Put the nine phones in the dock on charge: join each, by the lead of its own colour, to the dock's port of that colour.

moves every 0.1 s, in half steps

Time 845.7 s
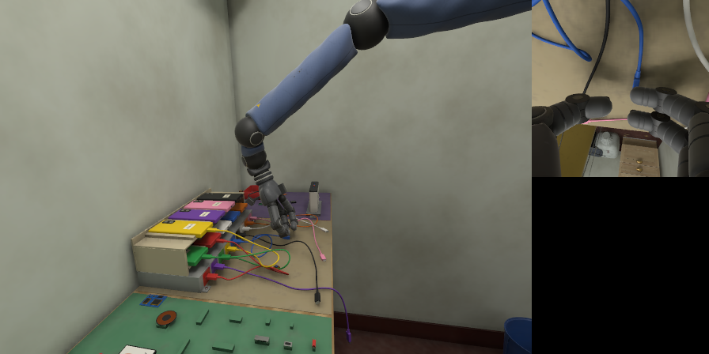C513 R513592441538590479527511596018t500479659i515520660m485520660e572443446

R505518493e488542482
R499502491e494526489
R499502487i500501502e493526491
R499502487e493526491
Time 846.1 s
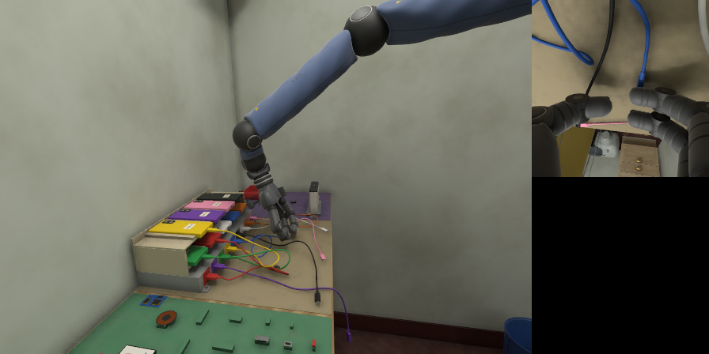C513 R512593440538590480527510596018t500479659i515518658m485520660e571448445

R499502487e493522491
R498502484i500502503
R499492487
R500478494501500503500i500504504
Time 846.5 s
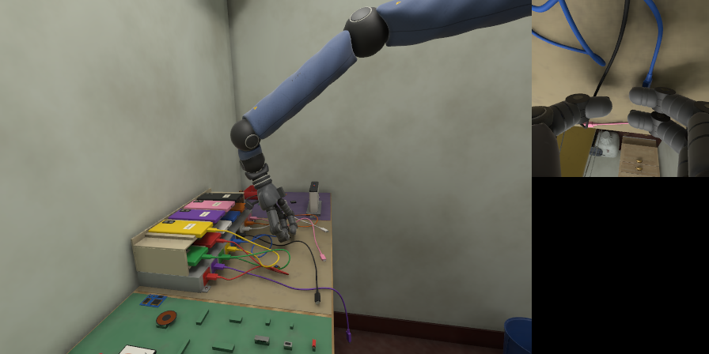C513 R512592438538590480527510596018t500479659i515519661m485520660e571448445

R501466507508502512500
R499460519517502527500i500500499e560464575
R495460522521502533500e573478584
R493464521520502530500e568492571
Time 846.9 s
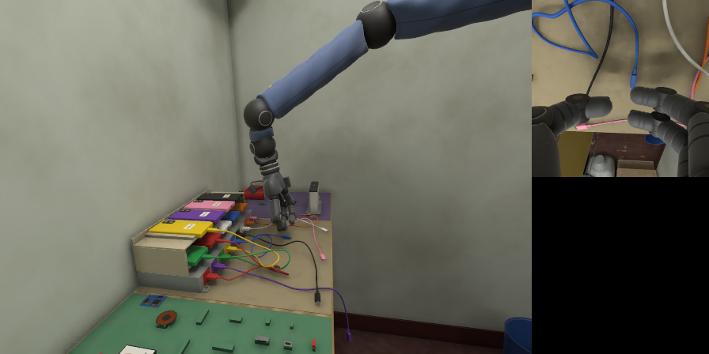C513 R511585442520598492527502596018t500479659i515520660m485520660e583440459

R494478510513500521500e544504544
R495488502505500509500
hold
hold
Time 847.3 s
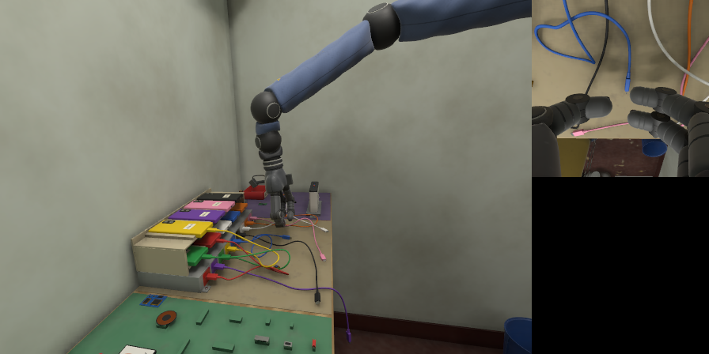C513 R509583444514599496527500596018t500479659i515520660m485520660e589440465

hold
hold
hold
R503498499
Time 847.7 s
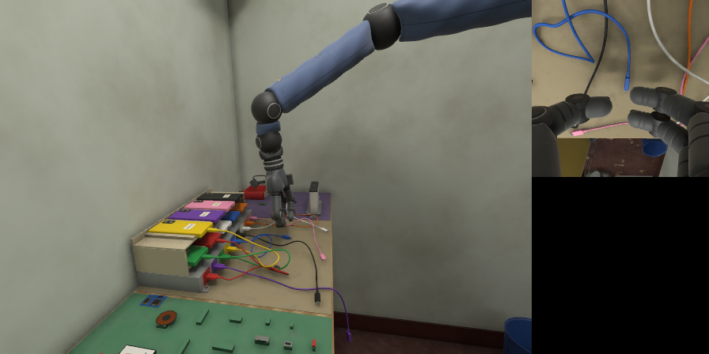C513 R510583444514599496528500596018t500479659i515520660m485520660e589440465

hold
hold
R501500498501500503500t500501500i500499500m500499500
R502514501501500507500
R505530504502500512500
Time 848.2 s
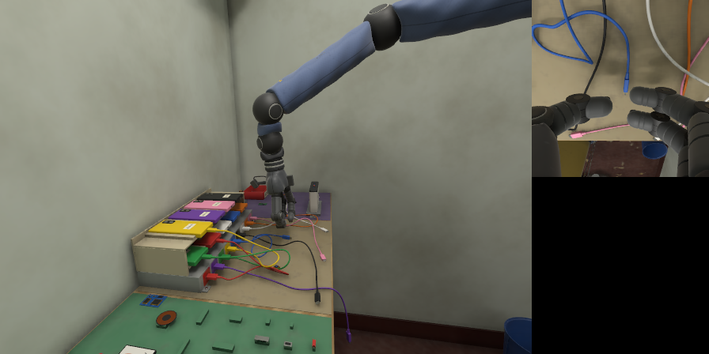C513 R510585444512599497528500596017t500480659i515519660m485519660e591441466

R506542507501500513500
R504544506500502515500
R503534503502502512500
R502522501
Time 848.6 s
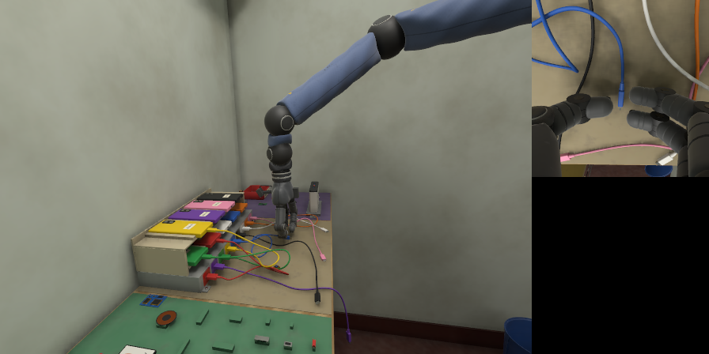C513 R510594446503600498528501596016t500480659i515519660m485519660e596446471

R501520498501500503500
R502518496
R501508498
R501500498
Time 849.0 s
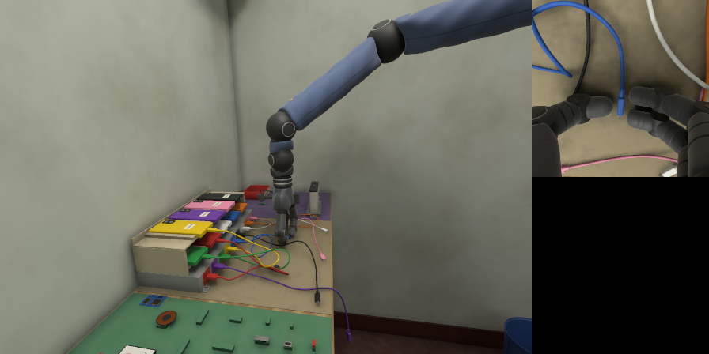C513 R510598446502600498528501596016t500480659i515518660m485519660e595449471

R501498498t500504500i500496500m500496500
Ri500495500m500495500
Rt500504500m500495500
Rt500504500i500495500m500495500
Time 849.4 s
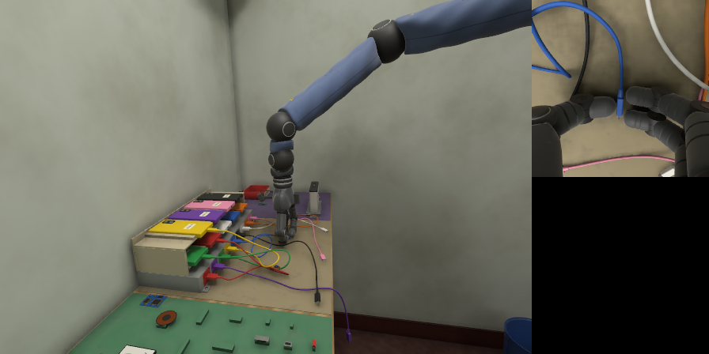C513 R510598447502600498528501596008t500484658i515515660m485514660e596449471

Ri500496500m500495500
Rt500504500i500496501m500495500
Rt500500499i500499500m500499499
Rt500503497i500497498m500497498
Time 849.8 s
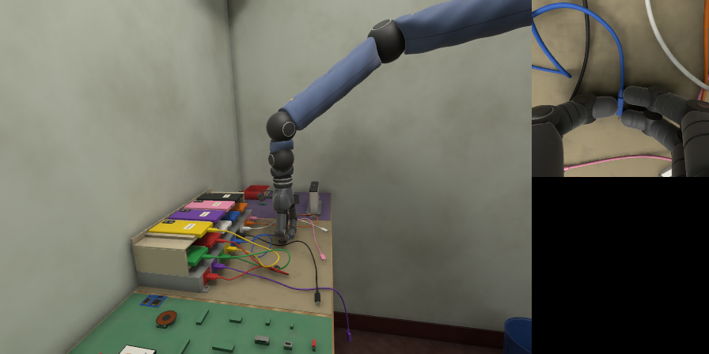C513 R510598447502600498528501596004t500486659i515512660m485511661e596449471

Rt500506495i500495496m500495496
Rt500507496i500495497m500494497
R501494498t500507497i500494498m500493497
R501484498t500507497
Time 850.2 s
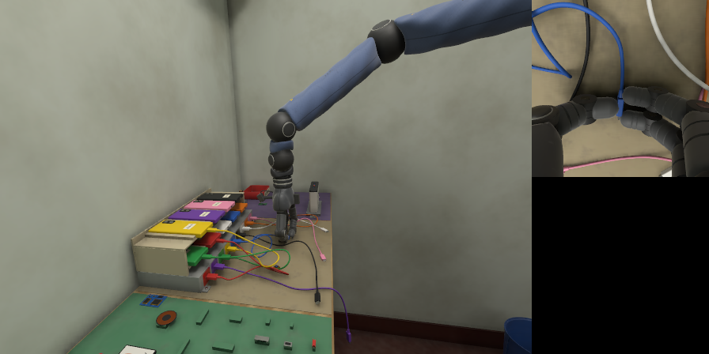C513 R510598447502600498528501596002t500487657i515511659m485511660e596449471

R501474498
R502470496t500508496i500494497
R502470496
R501480498
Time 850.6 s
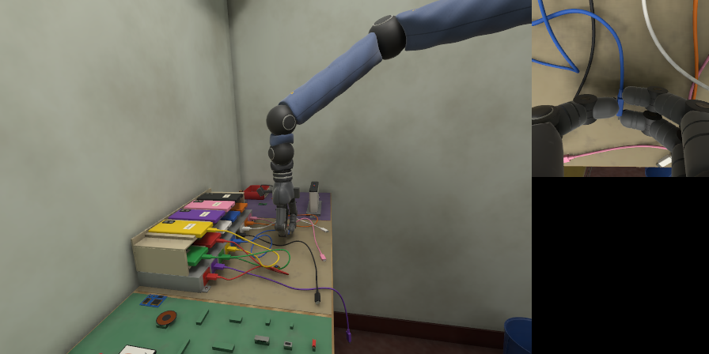C513 R510593446501600498528501596001t500487658i515511660m485511660e597445472

hold
hold
hold
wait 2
R500496496
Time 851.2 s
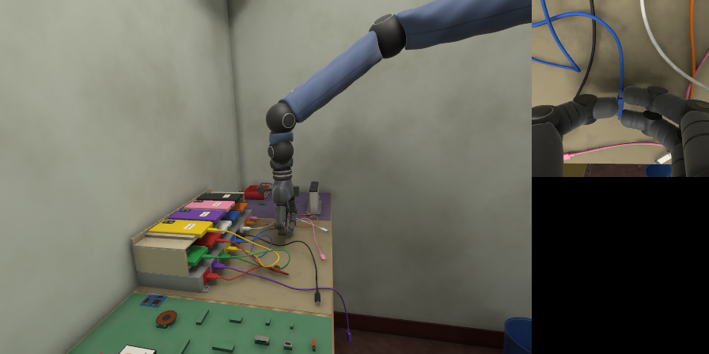C513 R510592447502600498528501596001t500487658i515511660m485511660e597445472

hold
R499498497
hold
hold
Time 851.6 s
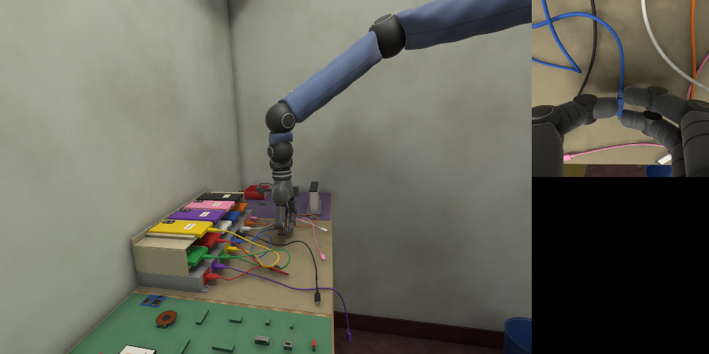C513 R510592446502600498528501596001t500487658i515511660m485511660e596445471

hold
R518478488498504495500
R535460478498510490500
R545448469497514486500
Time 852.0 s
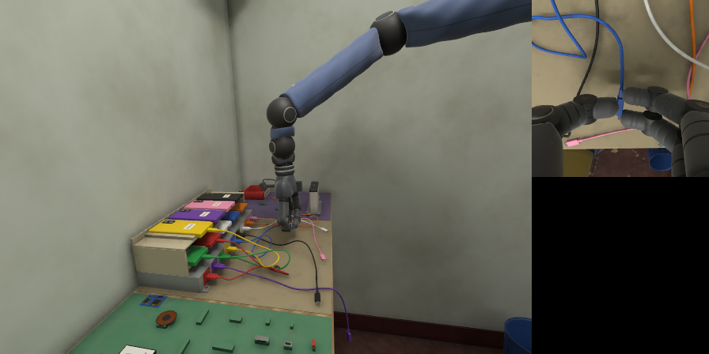C513 R515587443506600496533501594001t500487658i515511660m485511660e598443472

R553442466495518481500
R555438462493518480500
R554438464493518480500
R556440465493518480500e508478506
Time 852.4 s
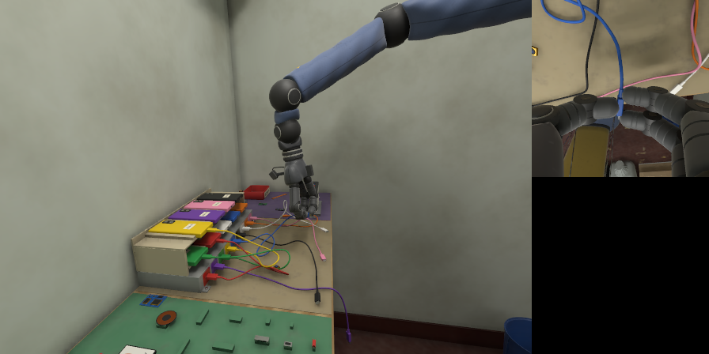C513 R527574436518598490546501589001t500487658i515511660m485511660e601437474

R554440464492520482500e513480510
R551446467492532484500e526492520
R548456472491544485500e542508528
R530474484491554490500e553524535
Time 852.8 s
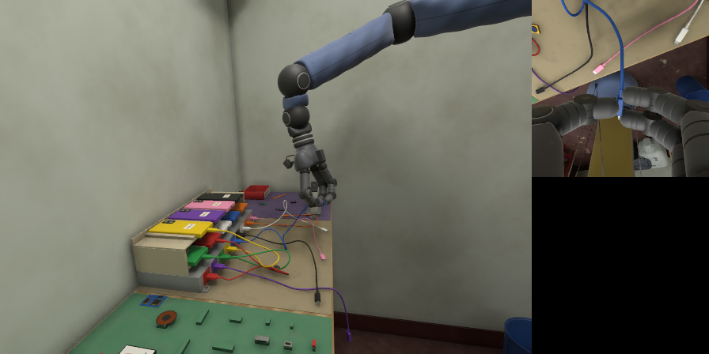C513 R537564429523595478568500573001t500487658i515511660m485511660e608434479

R513490495496562494500e556534538
R504500500499566497500e558538537
R500504500500564500500
R500506500500564500500
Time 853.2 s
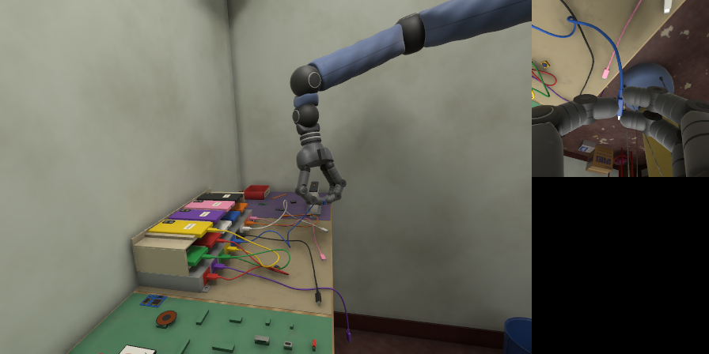C513 R537564429512594469595499532001t500487658i515511660m485511660e621440487

R502506501500566500500
R502502501499564502500
R500502500501564503500
R501504498502564501500
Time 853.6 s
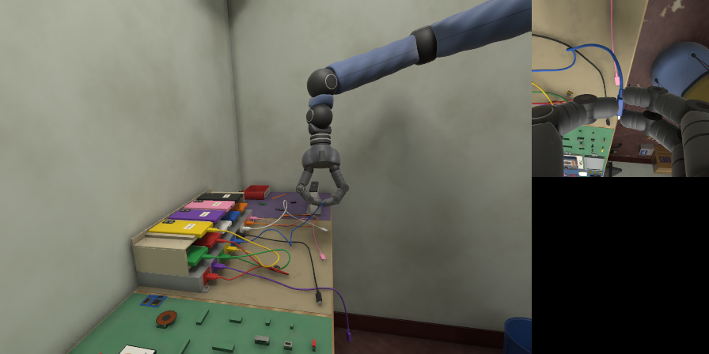C513 R537566430495595468599499483001t500487658i515511660m485511660e636448493

R501504498500562500500e549524518
R501504498500562500500
R501504498502564501500
R500502500502564501500
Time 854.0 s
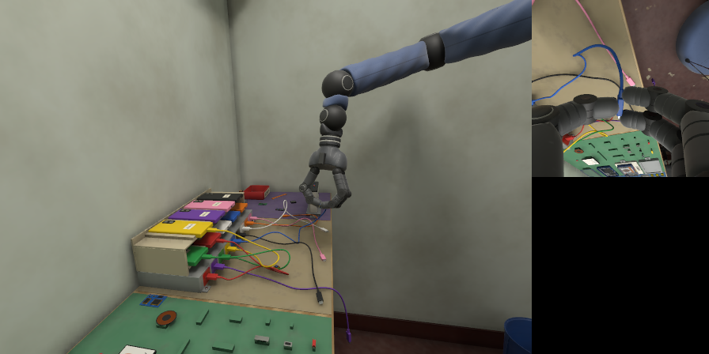C513 R536567431481595474579500439001t500487658i515511660m485511660e645453496

R501504498500564500500e526518506
R501504498500564500500
R499504497502564501500
R498504499502564501500
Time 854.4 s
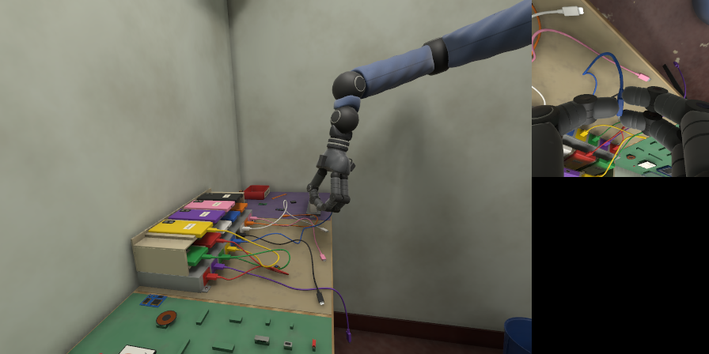C513 R536569431471595487541500409001t500487658i515511660m485511660e649457497

R499504497500562500500e489510495
R499504497501562498500
R499504497501564498500
R497504497501564498500
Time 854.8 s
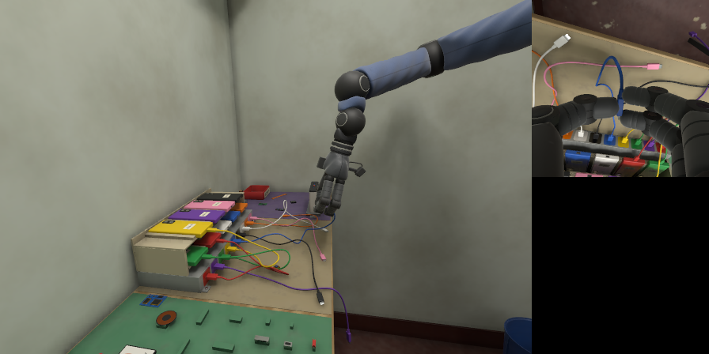C513 R535570432469595502493499400001t500487658i515511660m485511660e644459496

R499504497503564499500
R496504498503564499500e448504480
R496506500501560498500
R486520512499542493500
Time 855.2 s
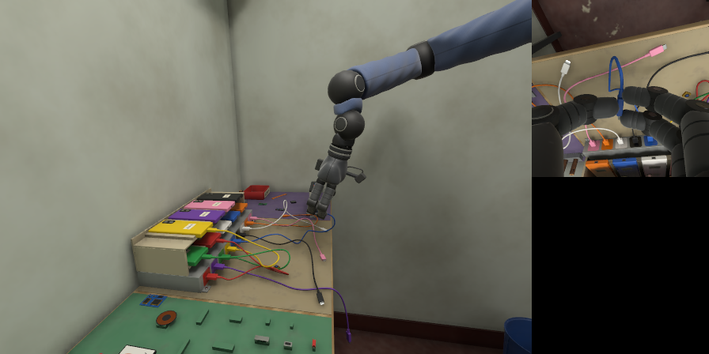C513 R534572433474595515450500413001t500487658i515511660m485511660e633461492

R474538526496520488500
R466544536494484484500
R466548540494454482500e489510495
R466548540494440482500e478504491
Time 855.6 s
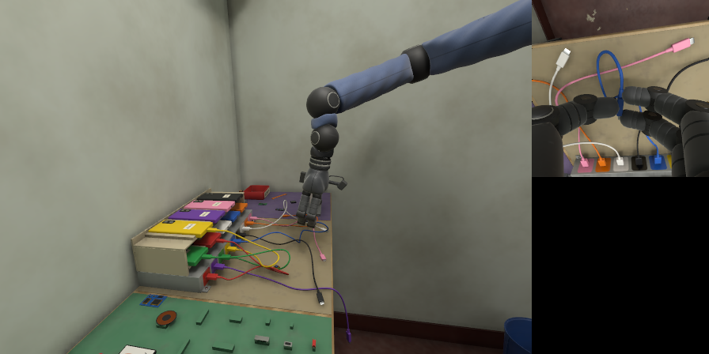C513 R527584441485599507467502406001t500487658i515511660m485511660e628464489

R465546537497440481500e465506481
R468540530498448484500e458506476
R477540523501458487500
R488536514500476494500
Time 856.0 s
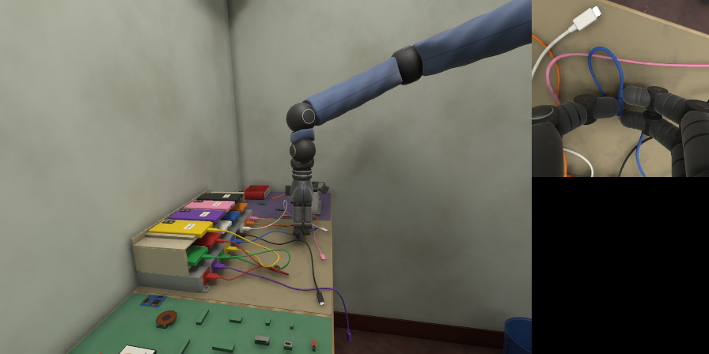C513 R521593448495600501502501400001t500487658i515511660m485511660e619465484

R496526505501490498500
R502514501
hold
hold
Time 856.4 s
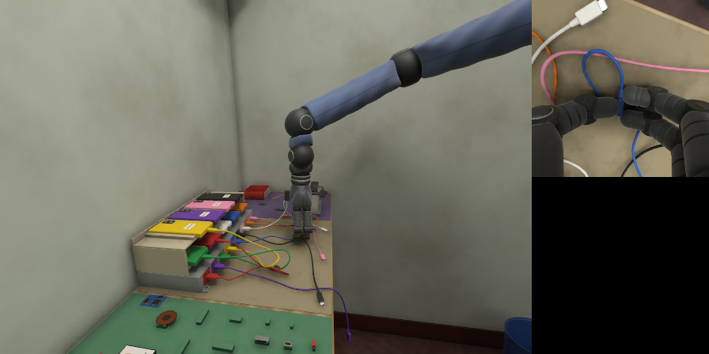C513 R521597449495600501505501400001t500487658i515511660m485511660e617467483

hold
hold
R502472496498494504500
R506450496493482506500
R510456496490456502500
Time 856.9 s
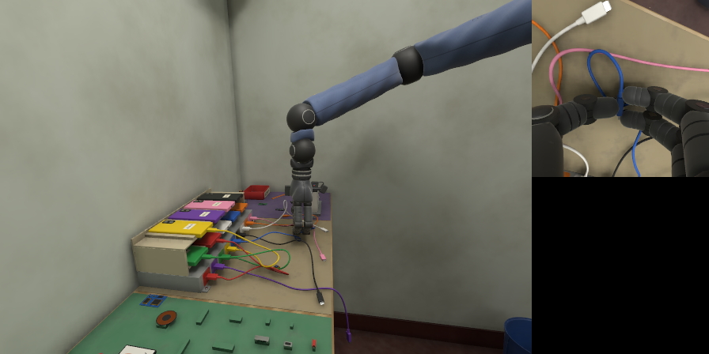C513 R521591448493600499511500401001t500487658i515511660m485511660e621464486

R515474491487430499500e506474507
R513482490487420495500e486472496
R511484489488420493500e470474488
R512486488490418492500e458474481
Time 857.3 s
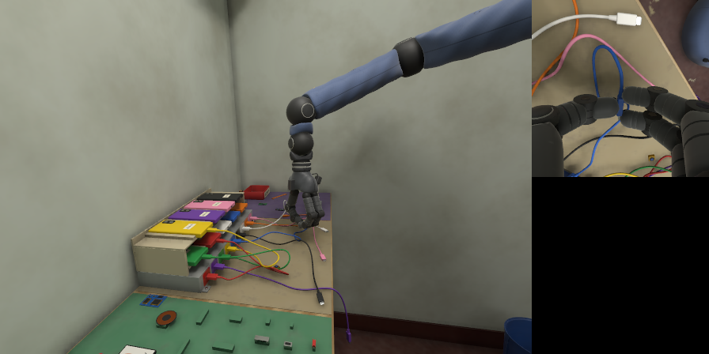C513 R524587446500599487563490423001t500487658i515511660m485511660e619458486

R514484488491416490500e445470471
R514484488494418489500
R512484486496418488500
R513486484499420487500
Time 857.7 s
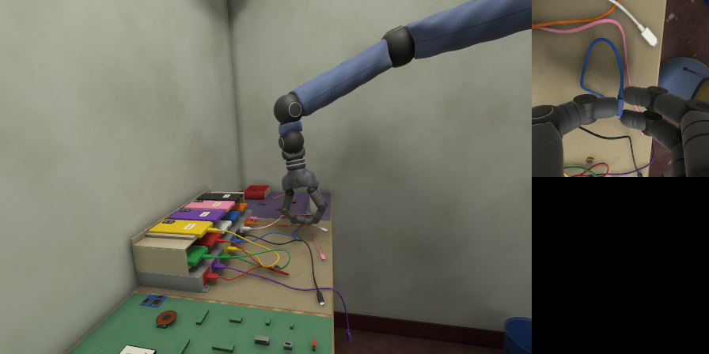C513 R527585444516598487595481476001t500487658i515511660m485511660e607450479

R511484485499418487500
R512484486502416486500e425460441
R515484485505416487500e428458440
R515482485507418488500e438460442
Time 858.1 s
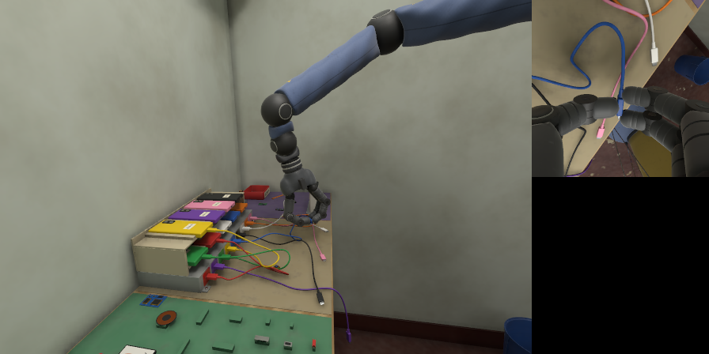C513 R530582441530595503589471537001t500487658i515511660m485511660e592441468

R516482483507418488500
R518488482511418489500
R512484486509420493500
R506500496503430493500
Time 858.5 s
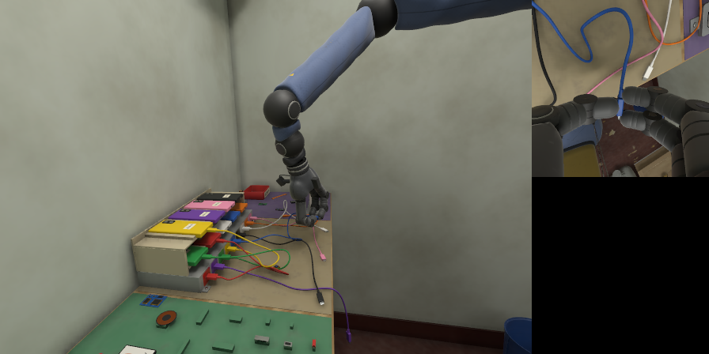C513 R533579439527592527549463579001t500487658i515511660m485511660e583432458

R492514514496448494500
R468538535484484496500
R453554550474514496500
R457552545476522496500
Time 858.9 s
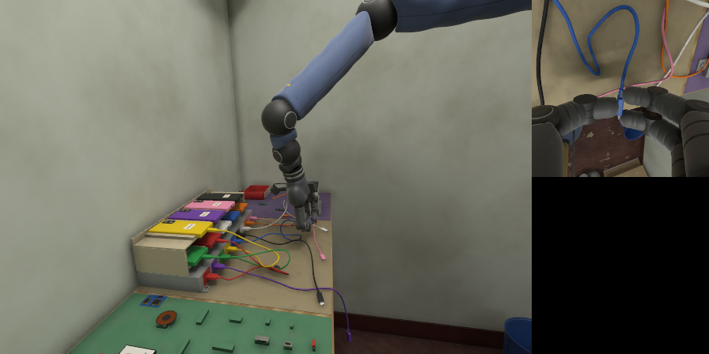C513 R527587446527594521533470590001t500487658i515511660m485511660e583437459

R474540532483516499500
R488530512493508501500
R497524501499504502500e492524492
R502514496
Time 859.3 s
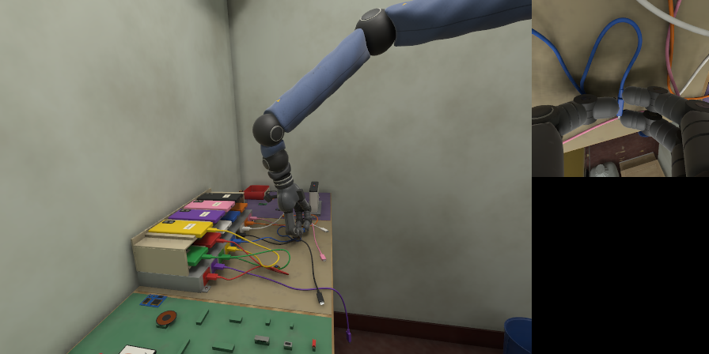C513 R524595450529595512540477589001t500487658i515511660m485511660e583445459

hold
hold
hold
hold
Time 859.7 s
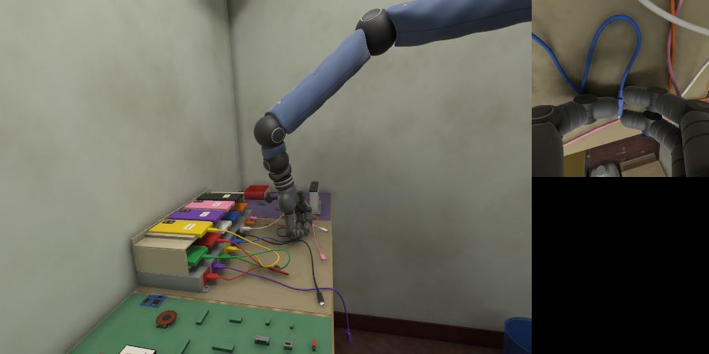C513 R524596451528595511541477589001t500487658i515511660m485511660e583445459

hold
hold
Rt500504497i500497498m500497497
Rt500497499i500504499m500504499
Rt500492501i500508500m500508500
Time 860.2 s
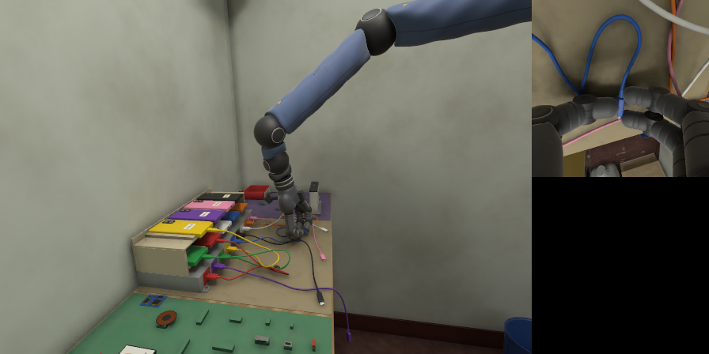C513 R524596451528595512540477589005t500486657i515513659m485513659e583445459

Rt500491502i500508501m500509501
Rt500491502i500507501
Rt500493502i500503501m500503501
Rt500494502i500501500m500501500
